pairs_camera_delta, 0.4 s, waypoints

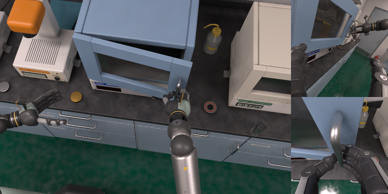R 119 -11 1180, 4 -52 85, 100 9 1, 5, tips 0 -10 144, 23 2 144, 0 13 147, -23 12 147. L -335 42 1176, 95 -26 19, 32 69 -64, 126, tips 0 76 145, 23 -74 147, 0 -74 147, -23 -74 147. Camera 1378, 0 -39 -92

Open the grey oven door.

R: position x=-41 y=+71 z=-31 rotation rx=-3.0 ry=-2.8 rz=-7.1 grip=-5 thumb thumb_x=+0 thumb_y=+14 thumb_z=-7 index index_x=+0 index_y=+0 index_z=+0 middle middle_x=+0 middle_y=-9 middle_z=-3 ring ring_x=+0 ring_y=-9 ring_z=-3 | L: position x=+0 y=+0 z=+1 rotation rx=+0.0 ry=+0.0 rz=-0.1
